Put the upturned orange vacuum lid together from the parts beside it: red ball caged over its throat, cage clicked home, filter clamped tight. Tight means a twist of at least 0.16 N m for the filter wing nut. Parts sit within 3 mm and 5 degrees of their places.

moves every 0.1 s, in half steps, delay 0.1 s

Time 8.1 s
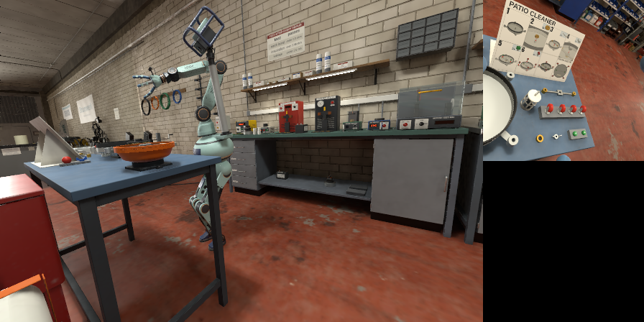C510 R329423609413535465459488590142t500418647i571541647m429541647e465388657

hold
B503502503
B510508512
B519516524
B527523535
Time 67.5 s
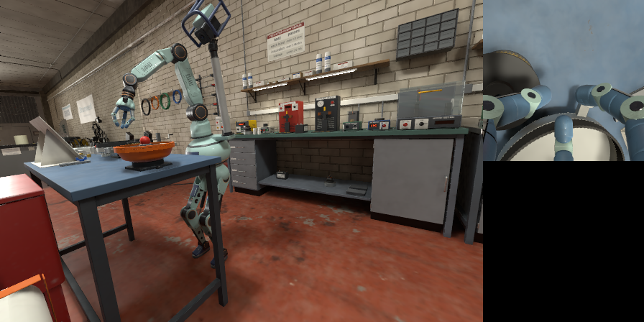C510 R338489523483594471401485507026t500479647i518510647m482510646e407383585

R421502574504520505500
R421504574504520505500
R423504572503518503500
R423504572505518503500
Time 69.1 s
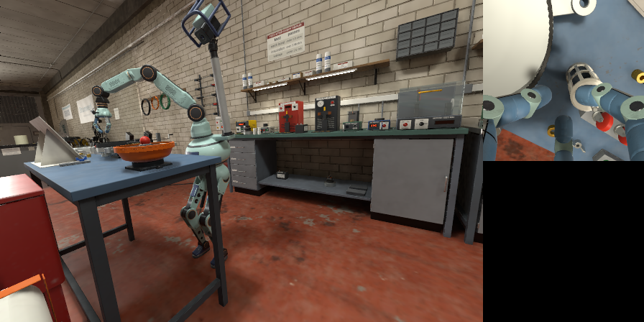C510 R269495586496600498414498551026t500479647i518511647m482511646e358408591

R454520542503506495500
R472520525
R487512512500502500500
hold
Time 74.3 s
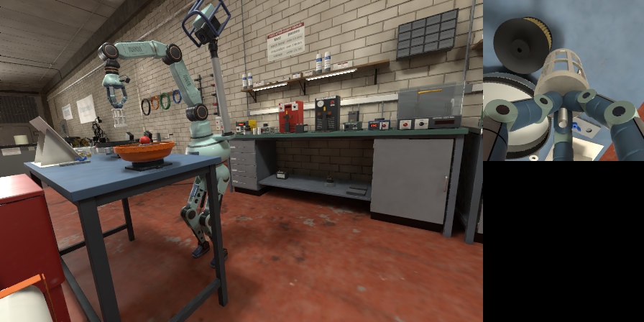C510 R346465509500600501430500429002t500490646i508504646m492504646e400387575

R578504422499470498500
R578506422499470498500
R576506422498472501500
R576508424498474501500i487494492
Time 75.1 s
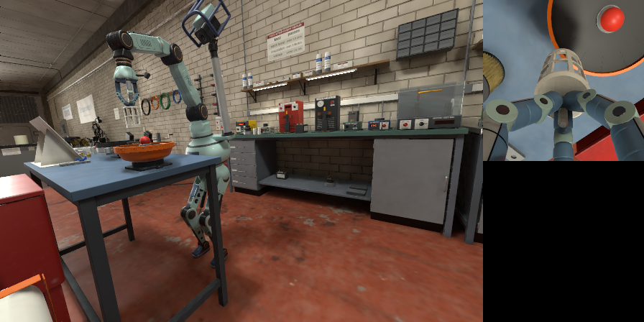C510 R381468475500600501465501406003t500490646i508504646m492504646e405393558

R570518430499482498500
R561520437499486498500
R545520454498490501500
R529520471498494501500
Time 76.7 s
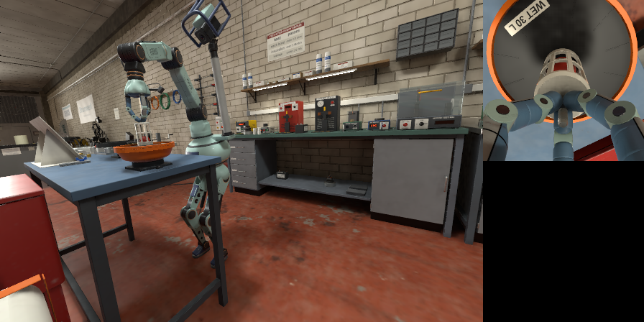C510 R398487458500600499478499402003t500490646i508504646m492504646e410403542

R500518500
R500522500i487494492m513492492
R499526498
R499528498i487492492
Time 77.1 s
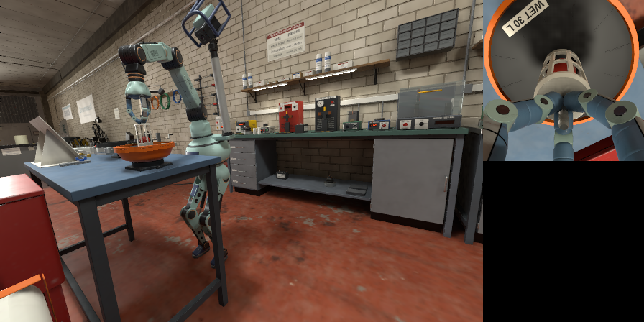C510 R398489458499600498478498402002t500491645i508504646m492505646e410404542

hold
hold
R499516498
R499508498
R500500500
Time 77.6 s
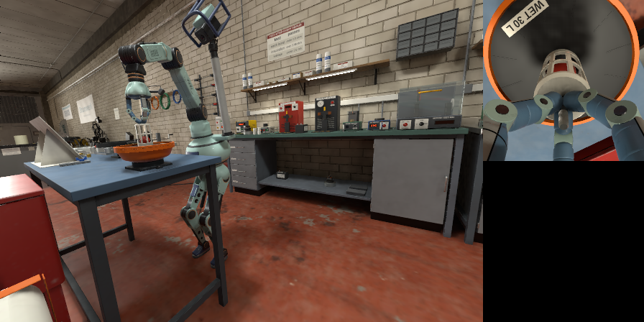C510 R398488458499600499478499402002t500490645i508504646m492504646e410404542

R500494500
R500494500
R500494500
hold
hold
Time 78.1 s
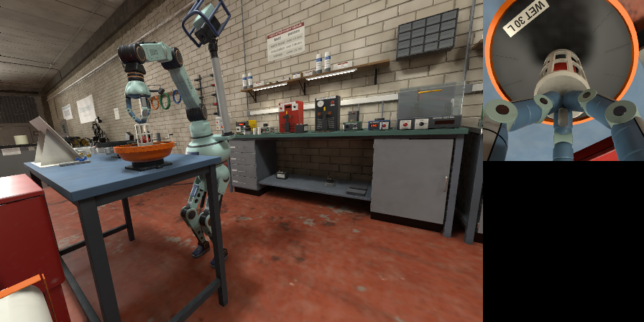C510 R398488458499600499478499402003t500490646i508504646m492504646e410404542

R500498500t500508496i490495494m511494494
R500502500t500503499i496498498m504498498
Rt500499500i501501500m499501500
Rt500497500i503502500m497502500
Rt500495500i504502500m496502500
Rt500484500i514509500m486508500
Rt500487500i512508500m488507500
Rt500491500
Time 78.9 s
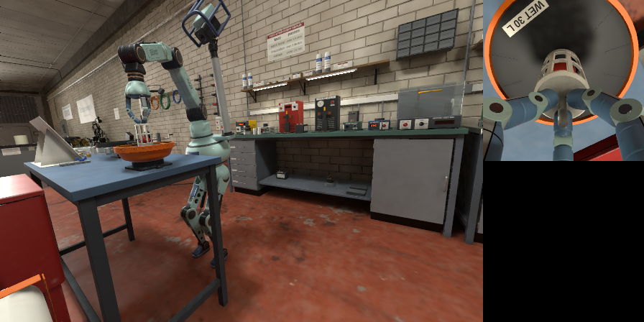C510 R398488458499600499478499402015t500483646i513507646m487507647e410404542

hold
R500498500m499501500
R500482500
R499464502t500494500i506503500m495503500
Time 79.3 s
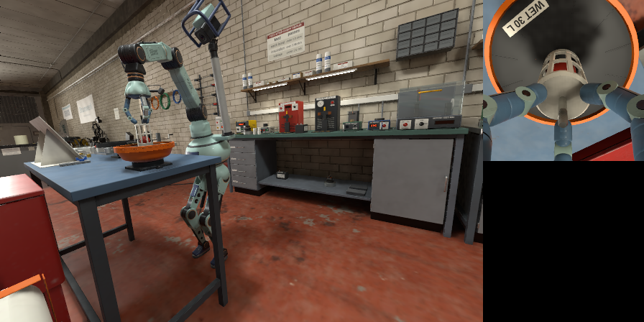C510 R398488458500600499478499402036t500474646i522513646m477513647e410404542

R494444510498500501500t500489500i510505500m490506500
R488434524492500502500
R474450549483502505500
R460474572473502508500
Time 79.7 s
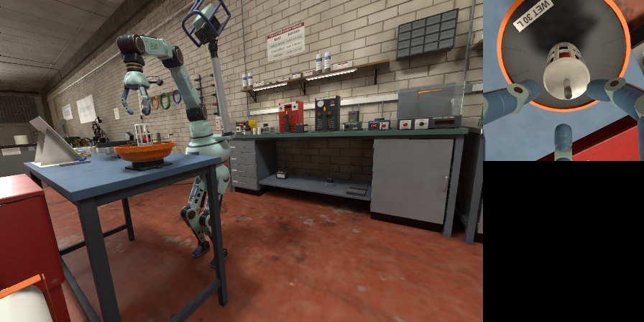C510 R397477460499600496478496402053t500465646i530517646m470517647e410399547

R454490580467502509500
R455502582470504511500
R453510584478504510500
R449516585488504510500
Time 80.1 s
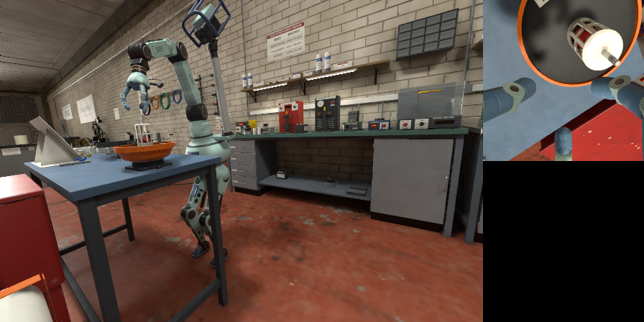C510 R386475479491596472477471407058t500463646i532518646m468519647e412384577

R447520586498506507500
R447524586504506505500
R450526587505506505500
R449528585507506504500
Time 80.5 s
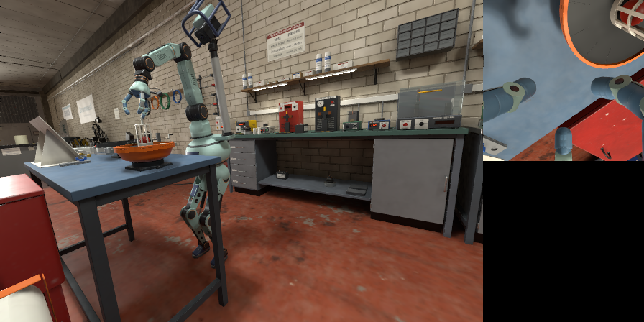C510 R375478495487594470476467409058t500463646i532518646m468519647e413382586

R447532586513506501500
R450534579519504495500
R452536572526504488500
R455536567531504483500
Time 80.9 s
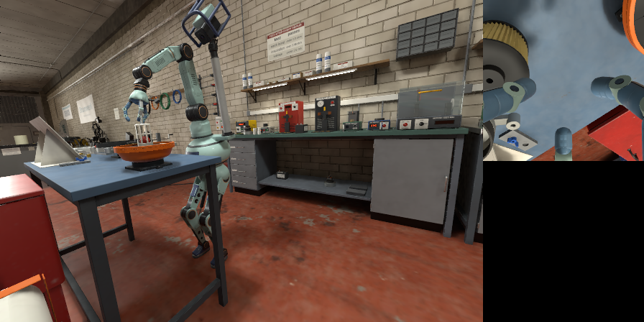C510 R363486516487597480472477407058t500463646i532518646m468519647e413381588

R457538562528502482500
R462540555522502483500
R474538539514502490500
R486530523507502496500
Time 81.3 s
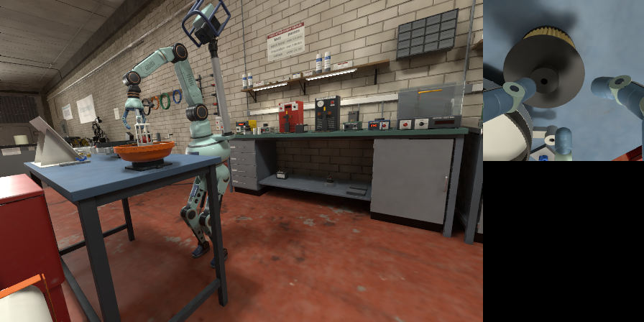C510 R355493527499600496469496405058t500463646i532518646m468519647e406383582

R494516510
R499506504502500501500
hold
hold
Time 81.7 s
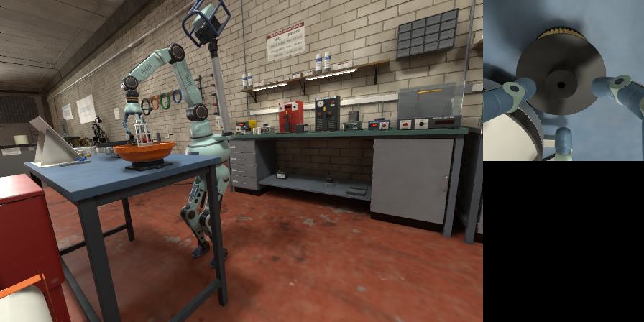C510 R353498531500600500468500405058t500463646i532518646m468519647e403385580

R499512498t500505500i496498500m504498500
R500526500
R498534501m504498500
R499536502t500502499i496498499m504498499
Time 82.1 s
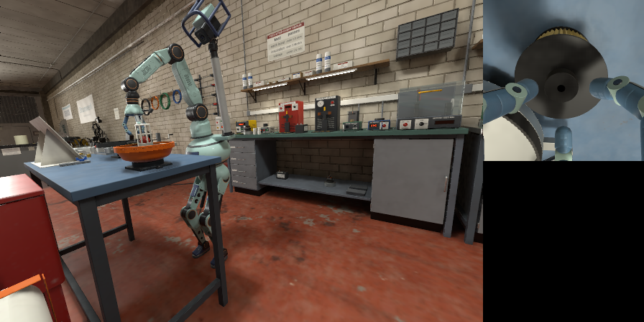C510 R353500531500600500468500405052t500467646i530517646m470517647e402385579

R501534502t500507498i490495497m510494497
R500526500t500502500i498499500m503498500
R500518500t500506499i493496498m507496498
R500512500t500502502i499500502m501499502
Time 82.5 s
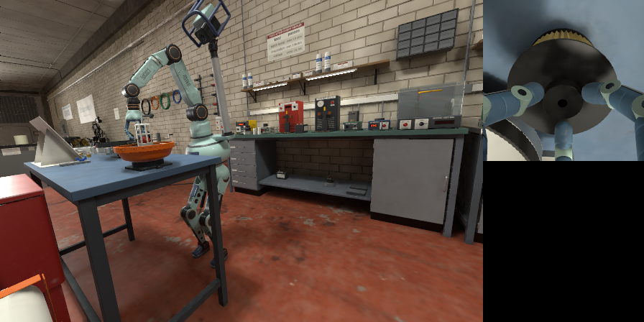C510 R353507531500600500468500405038t500472645i523513645m477513645e399387576

Rm499500501
R502504499t500499501i502501502m499500501
Rt500505497i494496497m508495496
Rt500511495i486492493m516491493
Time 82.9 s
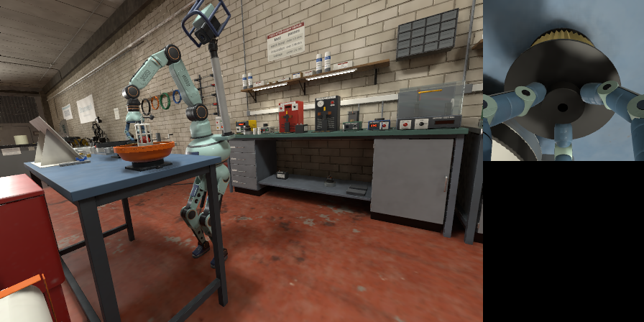C510 R353509531500600500468500405038t500473647i523513646m476513647e398387575

Rt500512495i485491493m516491493
Rt500508497i489494495m511494495
R500498500
R500490500
R500478500
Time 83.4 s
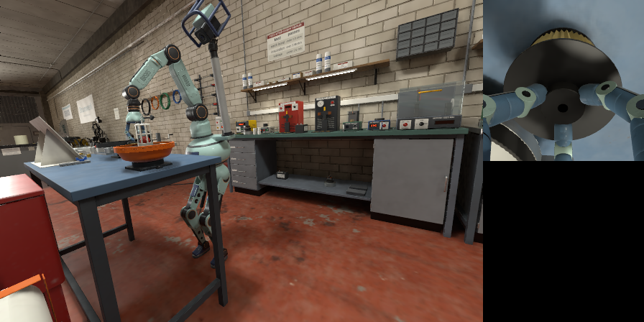C510 R353509531500600500468500405033t500475646i521512645m479512645e398387575

R503464497500498500500
R507448488500496500500
R517432472500490500500t500510496i488493494m513493494
R527422455500486500500t500512495i486492493m514491493
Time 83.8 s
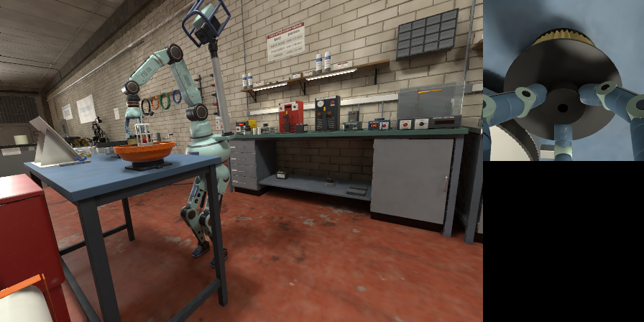C510 R354502530500600500469500405033t500475646i521512645m479512645e402385578

R534422443499482498500t500513495i484491492m516490492
R536424438499480498500
R540426435500478500500
R541430432500476500500
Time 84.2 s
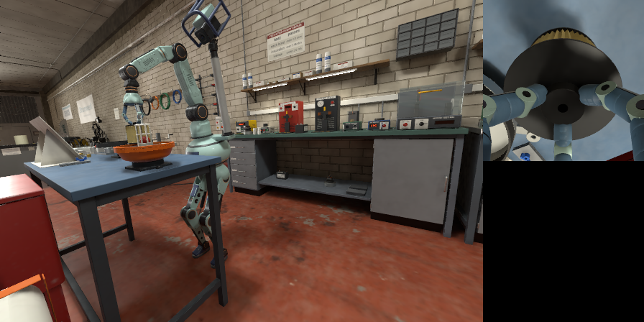C510 R362483516500600500484500401032t500475645i521512645m479512645e408383581

R542432430499474498500
R542434428499474498500
R543436425499474498500
R547440424499474498500
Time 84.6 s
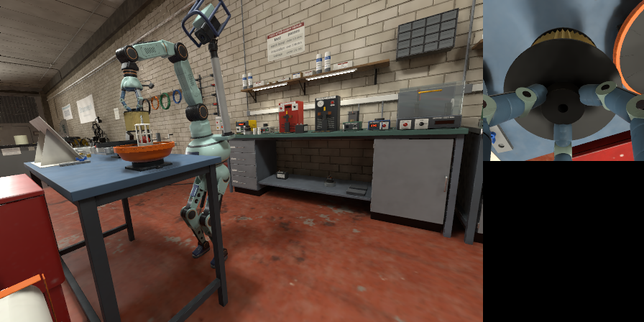C510 R370469503500600500501500400032t500475645i521512645m479512645e408384578

R547442424500474500500
R546442422500472500500
R546448422499474498500
R548452420499476498500
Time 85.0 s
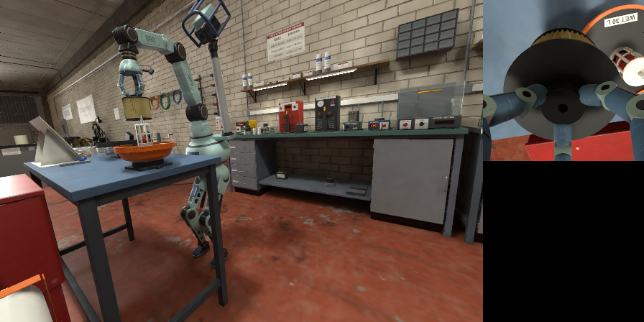C510 R381456487499600501521501402032t500475645i521512645m479512645e408388568

R551458417498478499500
R551466417498480501500
R548484420500482500500
R541508432499486498500
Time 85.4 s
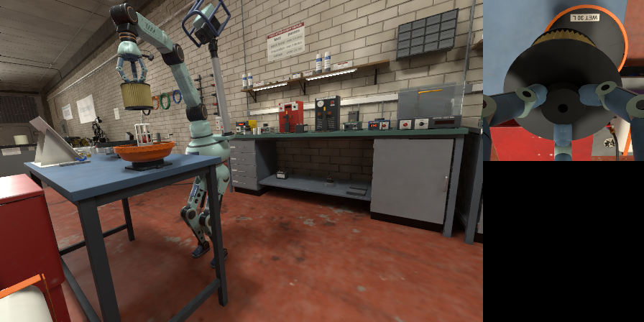C510 R392446469500600500538501407032t500475645i521512645m479512645e409396552

R527524455498492499500
R511528480498496501500
R503518495
R500506500
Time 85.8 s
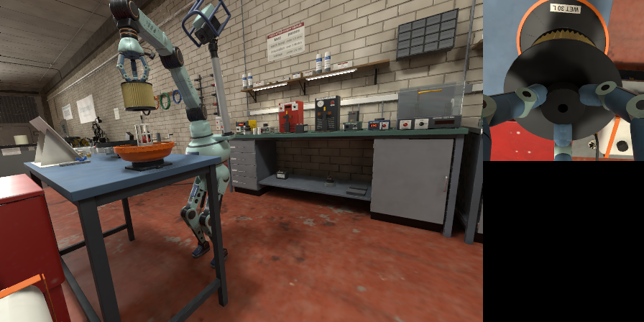C510 R398450458500600500544500410032t500475645i521512645m479512645e411403543

hold
hold
R500516500
R499534498
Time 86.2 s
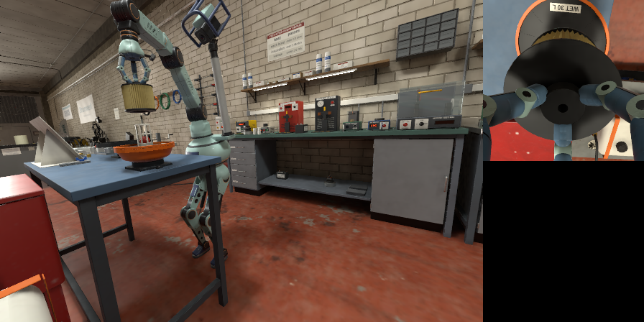C510 R398451458500600500544500410032t500475645i521512645m479512645e411402543

R498546499
R498552501499500502500
R500554500
R500554500
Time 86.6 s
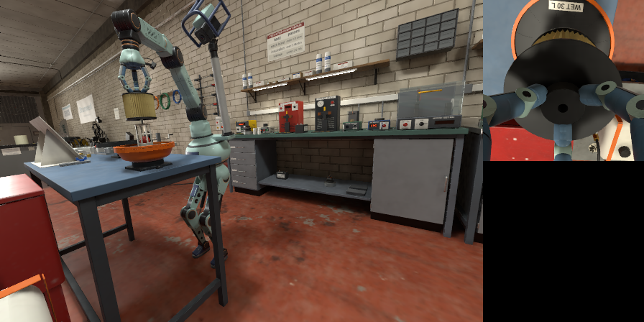C510 R398463458499600500544500410032t500475645i521512645m479512645e411401544

R500556500
R500554500
R500548500
R500542500i485490493
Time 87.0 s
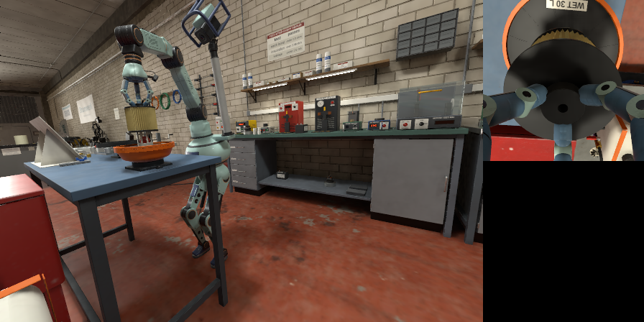C510 R398474458499600500544500410032t500475645i521512645m479512645e410402543

R500534500
R498526501
R499522502
R500520500
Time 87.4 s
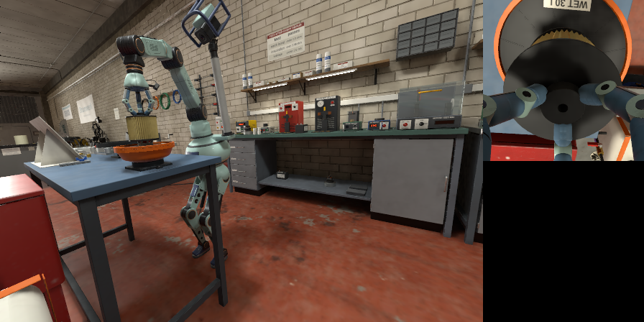C510 R398482458499600500545500410032t500475645i521511645m479511645e410403542

R500520500
R500518500
R500510500
hold
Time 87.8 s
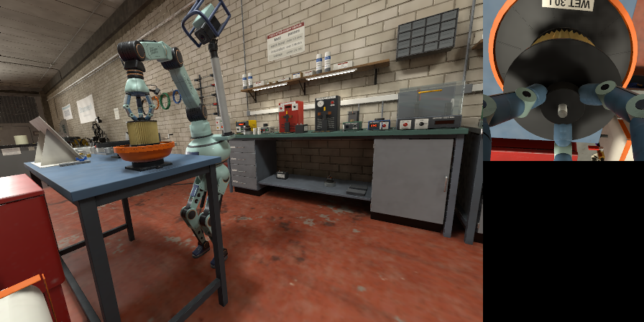C510 R398486458499600500545500410032t500475645i521511645m479511645e410404542

R500500500
hold
R500500500t500510496i488493494m512493494
Rt500503499i496497499m504498499
Rt500499500i501500500m499500500
Rt500497500i503502500m497501500
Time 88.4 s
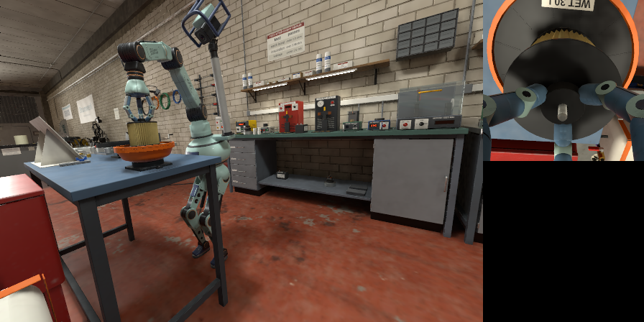C510 R398487458499600499545500410034t500474646i522512645m478512646e410404542

Rt500495500i504502500m496502500
Rt500490500i510506500m491506500
Ri508505501
Rt500495501i506504501m494504501
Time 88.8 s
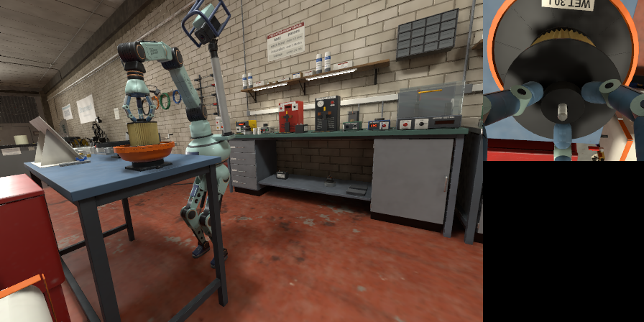C510 R398487458499600499545500410048t500467646i528515646m473515646e410404542

Rt500498501
hold
hold
hold
R500482500
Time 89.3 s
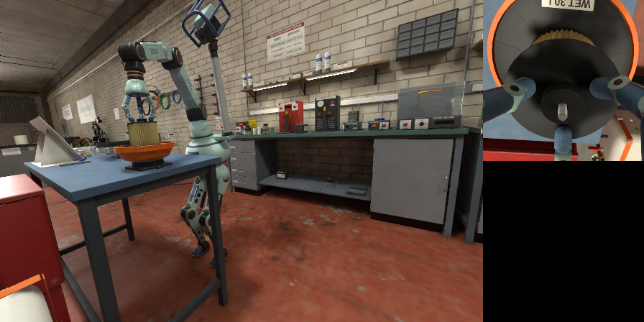C510 R398487458499600499545500410057t500463647i531518646m468518647e410404542

R499460502t500506500i496498500m505498500
R486444510498506501500
R468438518496516501500t500506500i496498500m505498500
R446458530492524500500t500505500i496498500m504497500
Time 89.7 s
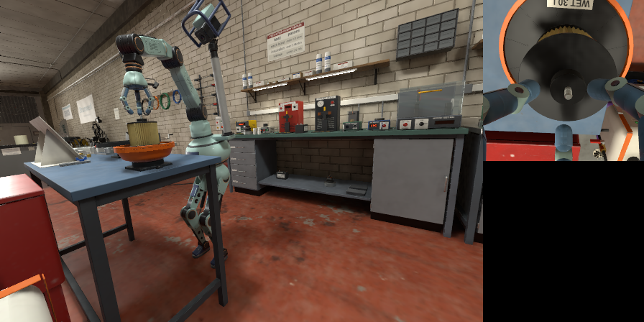C510 R396477459498600498542499409049t500468647i528516646m472517647e410402544

R430480539486530502500t500503499i497498499m503498499
R427496542482534503500t500510497i489494496m511493496
R436502537483534505500t500503499i497498499m504498499
R441504533483532505500t500507498i492495497m509495497
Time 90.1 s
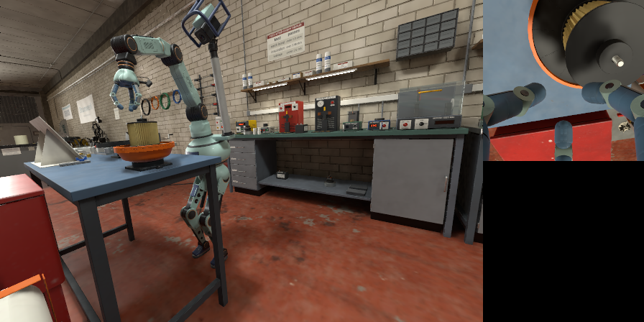C510 R380474468495599486516487402031t500476645i521512644m480512644e406393557

R442506531482532503500t500496501i504502502m496502502
R445508532482532503500
R445510532484534502500t500495502
R446510530485534500500m497502501
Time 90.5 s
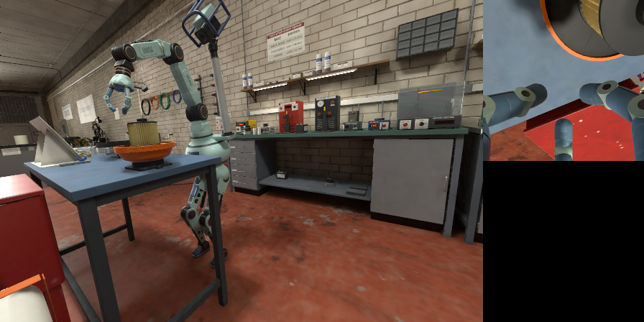C510 R368475473489597476495476403036t500473646i523513646m478513646e405390564

R448510527485534500500
R448510529487536499500
R448512529491536496500
R448512527495534495500
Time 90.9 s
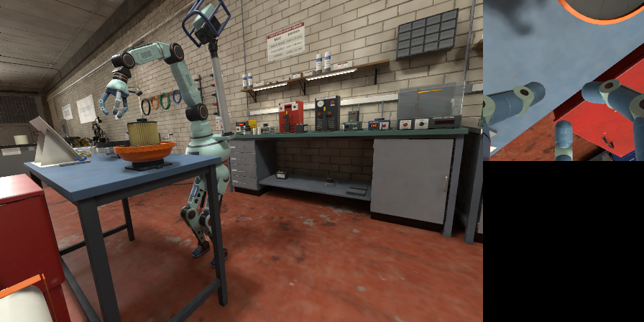C510 R355478480483594470466466412040t500472647i524514646m476514646e404388570

R448514527495536495500
R449514527494536493500
R451514526494536493500
R449514527494536493500
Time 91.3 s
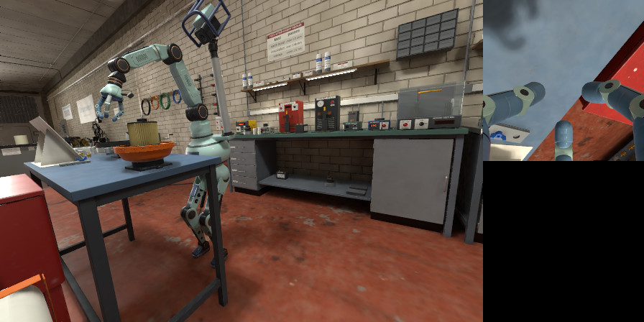C510 R345480485480594471445465424040t500472647i524514646m476514646e402388570

R451516526496536493500
R453514526496536493500
R451514526494536493500
R449516527492536494500
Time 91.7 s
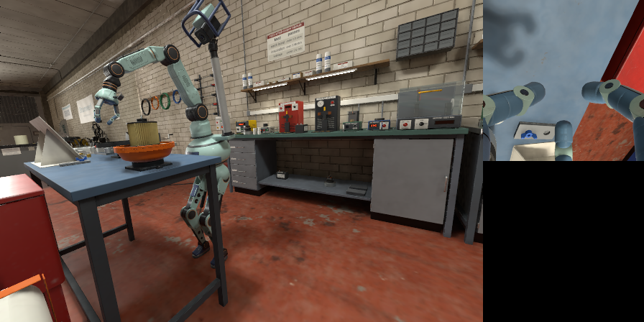C510 R334484491478594473425466444040t500472647i524514646m476514646e398390569

R453516524492536494500
R451516524492536494500
R453518526494534493500
R452520528494536493500
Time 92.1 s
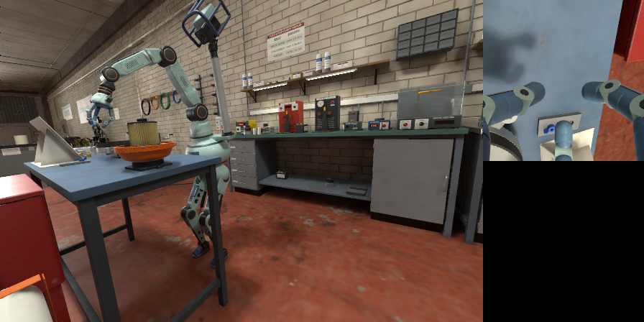C510 R322488497475594475409469472040t500472647i524514646m476514646e392392568

R451518526492536494500
R449520527492536494500
R449520527494536493500
R451522524496536493500
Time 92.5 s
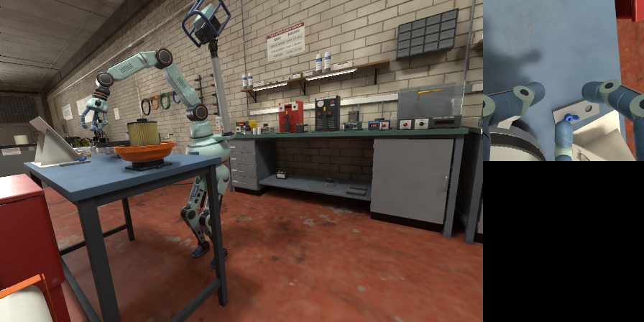C510 R312492502474594476404472496040t500472647i524514646m476514646e388394568

R449522525497536490500
R449524527501534487500
R451524526502532485500
R449526525504532484500
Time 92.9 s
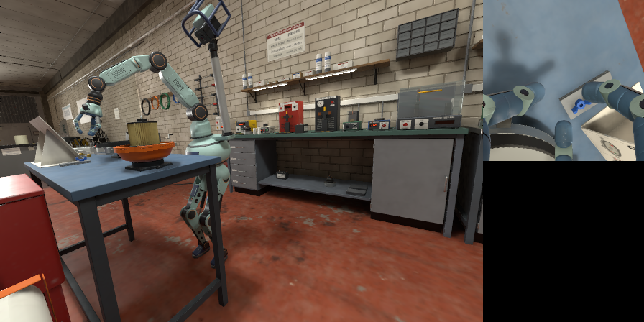C510 R301497508477596482404481523040t500472647i524514646m476514646e380399566

R449526525504532484500
R447530526506532484500
R449532525508532483500
R447536526507532481500
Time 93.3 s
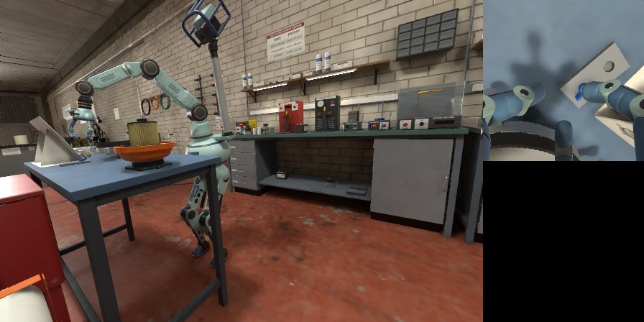C510 R290503513486599491411491545040t500472647i524514646m476514646e368409563

R446542528508530483500
R448550527506528486500
R453556526505528488500
R469550515502522493500
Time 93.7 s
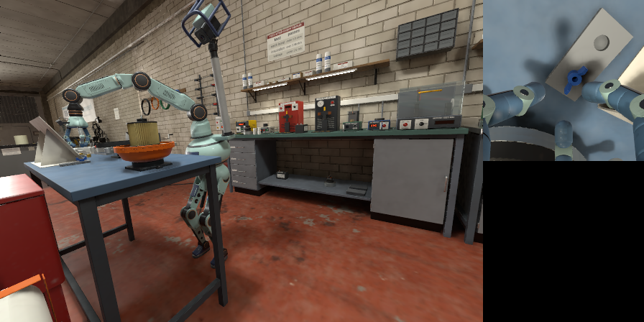C510 R277514520499600499425500566040t500472647i524514646m476514646e352431560

R483538507501514498500
R495522504
hold
R500500500
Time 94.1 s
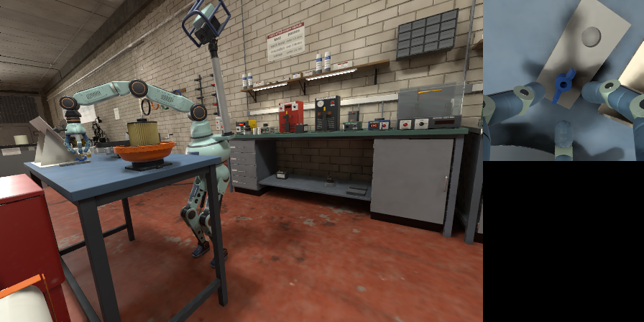C510 R275520521500600500429500571040t500472647i524514646m476514646e349436560

hold
R499502498t500501500
R500512500t500504499i496498499m504497499
R500526500500502500500t500502500i498499500m501499500
R498534501t500503499i497498499m504498499
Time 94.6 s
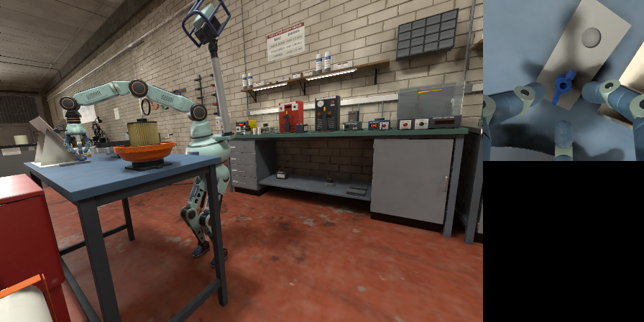C510 R275521521500600500429500571038t500473647i524514646m476514646e349436560

R500536500t500499501i500500501m500500501
R500532500
R500526500t500504501i497499501m503498501
R500518500t500506500i496498500m504497500
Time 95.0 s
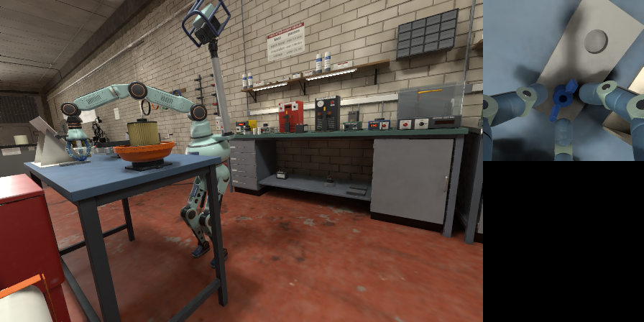C510 R275528521500600500430500571035t500474647i522513646m478513647e348440560

R500510500t500506500i496498500m505497500
R500506500t500506500i496497500m505497500
R500504500t500506500i496498500m505497500
R500504500t500506500i496498500m505497500
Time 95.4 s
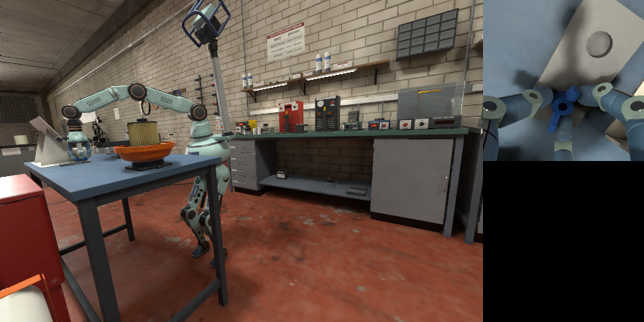C510 R275531521500600500430500571023t500482647i518510647m483509647e348441559

Rt500501500i495497500m501500500
Rt500500499i495497500
Ri495496500
R500504500i494496499
